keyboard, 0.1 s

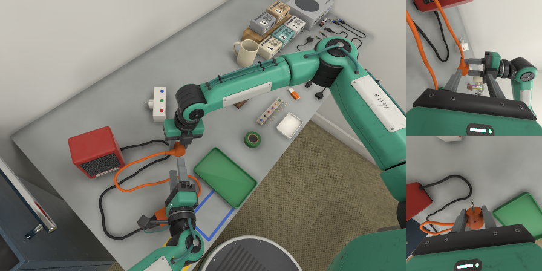R -13 674 325, -16 98 -12, 95 18 24, 36. L -12 618 228, -14 15 98, 30 -94 19, 60. Camera 764, 9 87 48, 99 -10 0

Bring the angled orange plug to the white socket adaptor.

R> a2 r8 w2 k1 e2 j1 x9 L> f1 w4
